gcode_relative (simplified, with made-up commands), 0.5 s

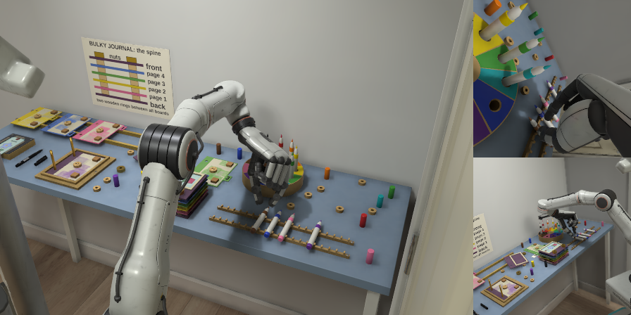R 563 162 60, -40 -26 -88, 43 -90 7, 1, tips 29 48 177, 30 84 178, 8 57 90, -14 54 84, -31 53 78. Base. Camera -168 -559 811, 56 65 -52, 75 -66 0

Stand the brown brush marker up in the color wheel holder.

G91 G1 X0.9 Y-0.3 Z-13.1 A0.0 B0.0 C0.0 S1.2
